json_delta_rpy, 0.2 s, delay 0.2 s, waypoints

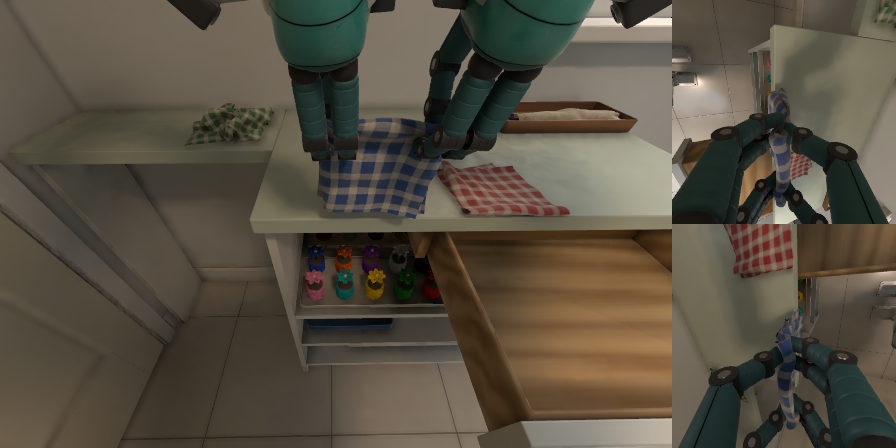R 424 -92 941, 39 7 -92, -92 0 -39, 0, tips 0 -6 142, 12 8 145, -12 9 146. L 423 2 938, 37 -7 -93, 93 0 37, 0, tips 0 4 142, 12 -7 145, -12 -8 145. Base. Head 0 44. Camera 191 1 1045, 72 0 -69, 0 -100 0

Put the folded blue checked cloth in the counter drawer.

{"right": {"position": {"x": -0.7, "y": -2.2, "z": 0.2}, "rotation": {"roll": 0.0, "pitch": 0.3, "yaw": -0.7}, "thumb": {"thumb_x": 0.0, "thumb_y": 17.6, "thumb_z": -10.1}, "index": {"index_x": 0.0, "index_y": -16.2, "index_z": -7.9}, "middle": {"middle_x": 0.0, "middle_y": -17.7, "middle_z": -8.4}}, "left": {"position": {"x": -0.3, "y": 0.1, "z": 0.4}, "rotation": {"roll": 0.1, "pitch": 0.4, "yaw": -0.5}, "thumb": {"thumb_x": 0.0, "thumb_y": -15.0, "thumb_z": -8.8}, "index": {"index_x": 0.0, "index_y": 15.7, "index_z": -7.4}, "middle": {"middle_x": 0.0, "middle_y": 15.2, "middle_z": -7.3}}, "base": {"forward": -1.5, "left": -40.7, "turn_left": 0.0}, "head": {"pan": 0.3, "tilt": 0.1}}
